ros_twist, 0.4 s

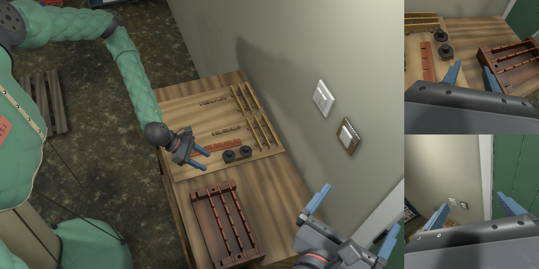R 879 -306 691, 65 75 -12, 76 -65 7, 110. L 637 156 102, 79 -20 -57, -23 -97 1, 50. Camera 611 -566 1285, 1 58 -81, 100 -2 0

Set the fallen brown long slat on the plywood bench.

right_twist: {linear: {x: 0.000, y: 0.000, z: 0.000}, angular: {x: 0.00, y: 0.00, z: 0.00}}
right_gripper: {position: 0.110}
left_twist: {linear: {x: -0.037, y: 0.154, z: -0.004}, angular: {x: 0.00, y: -0.03, z: 0.70}}
left_gripper: {position: 0.050}
